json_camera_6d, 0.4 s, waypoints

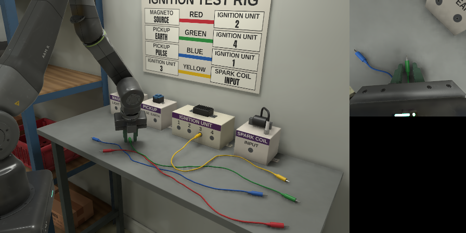R -169 83 1093, -11 71 69, 97 -8 24, 24. Camera 496, 2 -93 -37
{"arm": {"position": [-0.169, 0.083, 1.093], "rotation": [-0.227, -0.696, 0.682, 0.968, -0.082, 0.238], "gripper": 0.024}}

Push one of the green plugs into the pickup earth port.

{"arm": {"position": [-0.169, 0.085, 1.094], "rotation": [-0.226, -0.696, 0.682, 0.968, -0.082, 0.237], "gripper": 0.000}}
